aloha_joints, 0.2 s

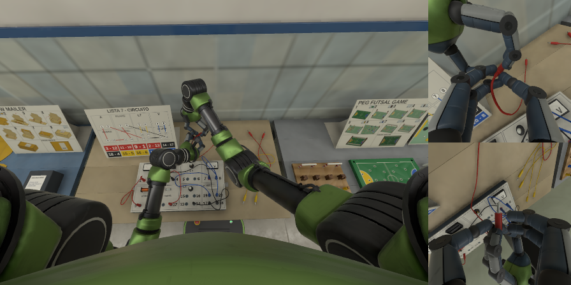R joints -31 33 77 20 -105 154, 500 67 221, -39 -31 -87, -28 -85 44, 22, tips 0 -20 129, 12 19 131, -12 19 131. L joints -10 -20 128 38 -74 37, 483 80 227, 87 -21 -46, -42 -78 -45, 0, tips 0 7 143, 12 -13 147, -12 1 142. Torso joints 716. Base. Head 0 62. Camera 96 1 905, 47 0 -88, 0 -100 0
[-0.167, -0.357, 2.230, 0.658, -1.286, 0.638, 0.00, 0.000, 0.007, 0.143, 0.012, -0.013, 0.147, -0.012, 0.001, 0.142, -0.548, 0.573, 1.345, 0.346, -1.836, 2.696, 0.17, 0.000, -0.020, 0.129, 0.012, 0.019, 0.131, -0.012, 0.019, 0.131, 0.716, 0.000, 0.000, 0.000, 0.000, 1.082]

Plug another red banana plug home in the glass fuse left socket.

[-0.163, -0.384, 2.269, 0.653, -1.303, 0.671, 0.00, 0.000, -0.014, 0.130, 0.012, 0.014, 0.133, -0.012, 0.012, 0.136, -0.533, 0.599, 1.325, 0.346, -1.837, 2.686, 0.13, 0.000, -0.017, 0.129, 0.012, 0.017, 0.131, -0.012, 0.017, 0.130, 0.716, 0.000, 0.000, 0.000, -0.001, 1.082]
